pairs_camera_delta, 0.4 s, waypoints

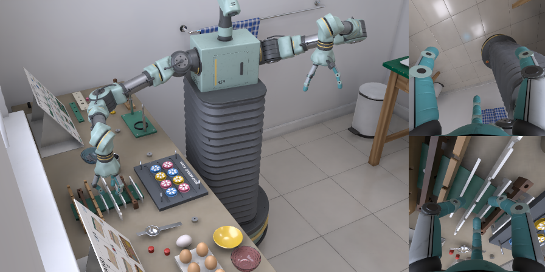R -361 205 1722, 1 82 57, 89 -27 38, 48, tips 0 -32 146, 28 16 147, -28 16 146. L 468 -220 1813, 1 82 57, -79 35 -50, 142, tips 0 82 147, 71 -41 147, -71 -41 147. Base. Camera 1200, -1 -83 -56

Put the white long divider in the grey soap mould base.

R: position x=+0 y=+1 z=+2 rotation rx=-0.3 ry=+0.6 rz=+0.0 grip=-13 thumb thumb_x=+0 thumb_y=+8 thumb_z=+1 index index_x=-7 index_y=-4 index_z=+0 middle middle_x=+7 middle_y=-4 middle_z=+1 | L: position x=+0 y=+0 z=+0 rotation rx=+0.0 ry=+0.0 rz=+0.0 | base forward=+0 left=+0 turn_left=+0.0
